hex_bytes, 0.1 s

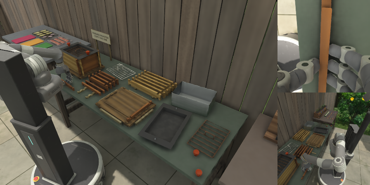R -701 983 1520, 0 100 0, 70 0 72, 9, tips 0 -18 175, 30 15 178, 0 15 178, -30 15 178. Base. Camera 1016, -2 59 80, 100 4 0

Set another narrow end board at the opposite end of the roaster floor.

800800800800800800FFF8008008008007EE7F78007EE7F7800800800800800800
